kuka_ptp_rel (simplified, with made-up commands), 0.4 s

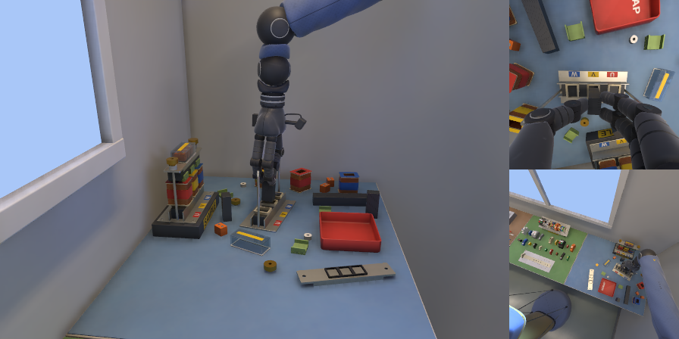R joints 92 65 -115 86 -64 2 32, 736 -638 962, 4 2 -100, 19 98 3, 16, tips 0 -19 175, 15 19 177, -15 19 177. Torso joints 898. Base. Camera 562 317 1322, 20 -92 -34, -98 -21 -1

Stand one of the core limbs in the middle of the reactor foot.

PTP_REL {A1 -0.18, A2 -1.36, A3 -0.34, A4 -2.15, A5 -1.54, A6 2.19, A7 -2.28}
GRIP(1.1)
